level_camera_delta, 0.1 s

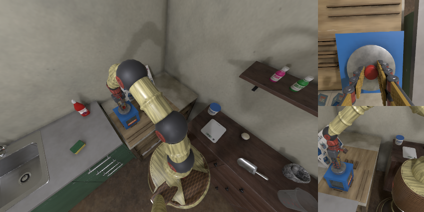R -314 781 552, 0 100 1, -77 1 -64, 28. Base. Camera 1029, 0 81 59, 100 0 0

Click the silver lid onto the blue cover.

R499502500500500500488 B500500500
